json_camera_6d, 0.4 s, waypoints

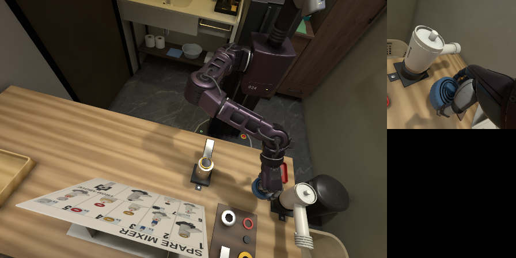R 245 199 593, -10 56 82, 16 82 -54, 44, tips 13 1 105, 13 78 106, 5 38 53, -9 35 47, -18 35 43. Base. Camera 693, 10 -56 -82
{"arm": {"position": [0.245, 0.199, 0.593], "rotation": [0.982, -0.077, 0.172, 0.160, 0.823, -0.545], "gripper": 0.044, "thumb": [0.013, 0.001, 0.105], "index": [0.013, 0.078, 0.106], "middle": [0.005, 0.038, 0.053], "ring": [-0.009, 0.035, 0.047], "little": [-0.018, 0.035, 0.043]}, "base": [0.000, 0.000, 0.000]}

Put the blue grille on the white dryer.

{"arm": {"position": [0.283, 0.155, 0.516], "rotation": [0.932, -0.238, 0.272, 0.348, 0.792, -0.501], "gripper": 0.029, "thumb": [0.015, 0.039, 0.100], "index": [0.016, 0.039, 0.100], "middle": [0.005, 0.038, 0.052], "ring": [-0.009, 0.035, 0.047], "little": [-0.018, 0.034, 0.043]}, "base": [0.000, 0.001, 0.001]}
